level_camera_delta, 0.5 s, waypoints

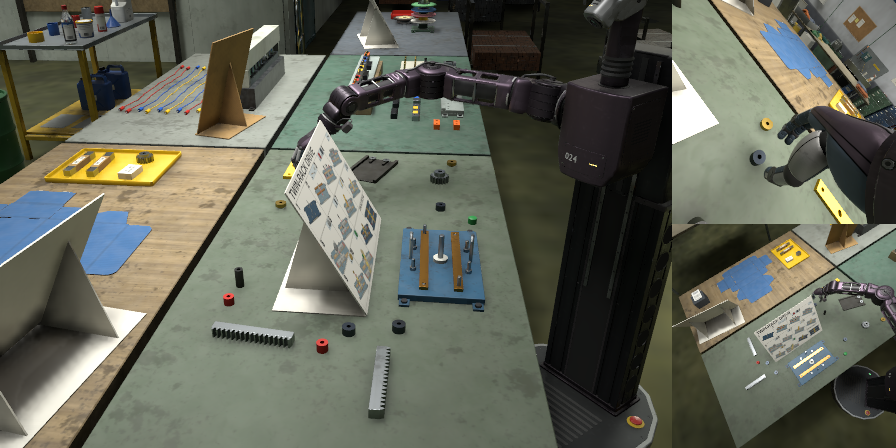R -78 644 1552, 1 100 -1, -99 1 -16, 40, tips 13 13 104, 20 65 105, 5 66 105, -8 34 55, -18 33 50. Base. Camera 739, -1 46 89, 100 2 0

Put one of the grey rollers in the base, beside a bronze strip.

R485548501501505501501t500500500i500500500m500501500r500500500l501501500 B500500500
